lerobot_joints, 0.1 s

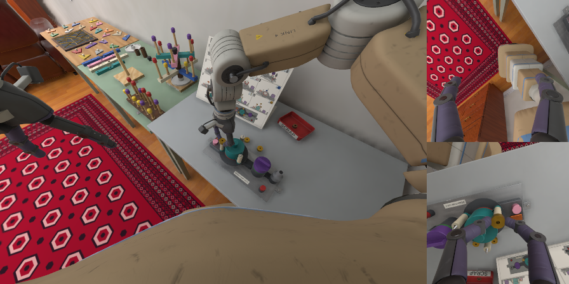R joints 103 3 -109 93 -72 12 155, 354 -107 117, 0 0 -100, 91 42 0, 19, tips 0 -18 146, 0 18 146. L joints 151 40 -122 131 -67 41 -93, 265 242 307, 0 0 -100, 0 -100 0, 126, tips 0 75 146, 0 -74 147. Torso joints 569. Base. Camera 67 -39 567, 53 -6 -84, -15 -99 -2
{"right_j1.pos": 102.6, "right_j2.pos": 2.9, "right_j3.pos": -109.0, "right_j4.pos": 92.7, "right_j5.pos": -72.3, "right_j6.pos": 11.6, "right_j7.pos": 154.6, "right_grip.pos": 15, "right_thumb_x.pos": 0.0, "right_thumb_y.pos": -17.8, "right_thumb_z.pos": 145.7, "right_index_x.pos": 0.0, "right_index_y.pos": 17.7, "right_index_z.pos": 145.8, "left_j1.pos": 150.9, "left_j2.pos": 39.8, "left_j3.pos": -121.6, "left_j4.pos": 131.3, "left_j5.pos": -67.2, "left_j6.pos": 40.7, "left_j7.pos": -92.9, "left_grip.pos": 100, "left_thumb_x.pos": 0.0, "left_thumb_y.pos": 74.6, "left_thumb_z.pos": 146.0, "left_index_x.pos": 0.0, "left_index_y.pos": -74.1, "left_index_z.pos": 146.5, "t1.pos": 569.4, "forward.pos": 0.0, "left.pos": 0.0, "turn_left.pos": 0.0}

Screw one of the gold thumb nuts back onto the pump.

{"right_j1.pos": 103.9, "right_j2.pos": 2.9, "right_j3.pos": -110.4, "right_j4.pos": 93.4, "right_j5.pos": -70.5, "right_j6.pos": 12.5, "right_j7.pos": 136.6, "right_grip.pos": 16, "right_thumb_x.pos": 0.0, "right_thumb_y.pos": -19.8, "right_thumb_z.pos": 145.7, "right_index_x.pos": 0.0, "right_index_y.pos": 19.7, "right_index_z.pos": 145.8, "left_j1.pos": 150.9, "left_j2.pos": 39.8, "left_j3.pos": -121.6, "left_j4.pos": 131.3, "left_j5.pos": -67.3, "left_j6.pos": 40.7, "left_j7.pos": -93.0, "left_grip.pos": 100, "left_thumb_x.pos": 0.0, "left_thumb_y.pos": 74.6, "left_thumb_z.pos": 146.0, "left_index_x.pos": 0.0, "left_index_y.pos": -74.1, "left_index_z.pos": 146.5, "t1.pos": 569.4, "forward.pos": 0.1, "left.pos": 0.1, "turn_left.pos": 0.0}
